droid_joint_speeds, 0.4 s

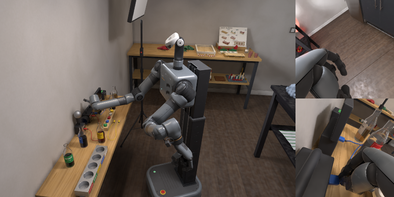R joints 36 8 -1 53 -23 -105 133, 595 -368 48, 15 -10 -98, -60 -80 -2, 0, tips 17 49 121, 24 57 125, 6 49 124, -13 42 58. L joints 47 0 74 114 -70 -104 61, 254 582 250, 27 3 -96, 85 -49 22, 10, tips 17 -28 108, 26 -65 109, 6 -44 75, -13 -41 67. Torso joints 717. Base. Camera 630 1294 1084, -24 -84 -49, -96 28 1

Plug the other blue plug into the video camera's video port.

[0.01, 0.01, 0.00, 0.01, 0.00, -0.01, -0.01, 1.00, 0.003, 0.007, -0.006, -0.002, -0.002, -0.003, 0.000, -0.004, -0.001, 0.000, 0.000, 0.000, 0.00, 0.02, 0.01, 0.01, 0.01, 0.00, -0.02, 0.90, 0.000, 0.000, 0.000, 0.000, 0.000, 0.000, 0.000, 0.000, 0.000, 0.000, 0.000, 0.000, 0.000, 0.001, 0.000, 0.002]
